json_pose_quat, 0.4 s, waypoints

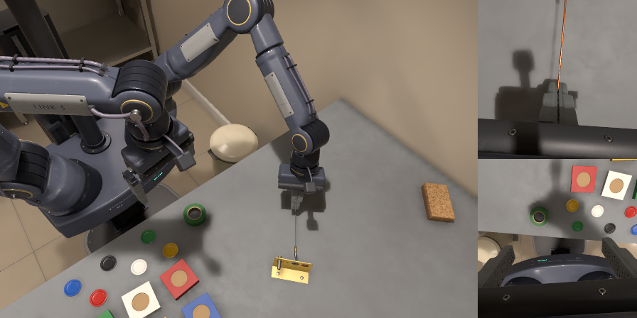R 377 -16 300, 0 0 -100, 0 -100 0, 110. L 547 241 50, 15 -21 -97, -80 -60 0, 0. Base. Camera 711 -187 851, -38 44 -81, 74 67 1
{"right": {"position": [0.377, -0.016, 0.300], "rotation": [0.001, 1.000, -0.001, -0.001], "gripper": 0.110}, "left": {"position": [0.547, 0.241, 0.050], "rotation": [0.060, 0.886, -0.445, 0.116], "gripper": 0.000}, "base": [0.000, 0.000, 0.000]}

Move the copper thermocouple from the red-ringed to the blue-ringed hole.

{"right": {"rotation": [0.000, 1.000, 0.000, -0.001]}, "left": {"position": [0.550, 0.236, 0.049], "rotation": [0.057, 0.884, -0.448, 0.118]}}
